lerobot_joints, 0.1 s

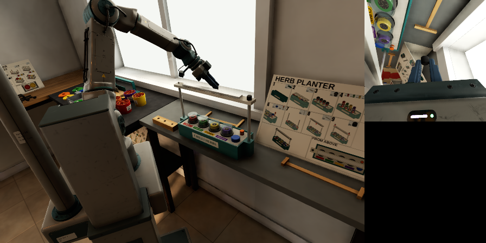R joints 14 31 -47 108 -22 35 -96, 292 -484 229, -31 -53 -79, 86 -51 1, 17. Torso joints 569. Base. Camera -617 -125 624, 85 -17 -50, -27 -95 -14
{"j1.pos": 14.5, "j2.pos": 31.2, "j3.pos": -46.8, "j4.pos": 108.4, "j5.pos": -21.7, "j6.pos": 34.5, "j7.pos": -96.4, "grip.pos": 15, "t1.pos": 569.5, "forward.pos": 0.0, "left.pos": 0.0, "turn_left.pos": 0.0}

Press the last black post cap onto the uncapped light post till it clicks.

{"j1.pos": 6.0, "j2.pos": 26.9, "j3.pos": -49.3, "j4.pos": 110.1, "j5.pos": -24.1, "j6.pos": 40.6, "j7.pos": -91.9, "grip.pos": 8, "t1.pos": 569.5, "forward.pos": 0.0, "left.pos": 0.0, "turn_left.pos": 0.0}
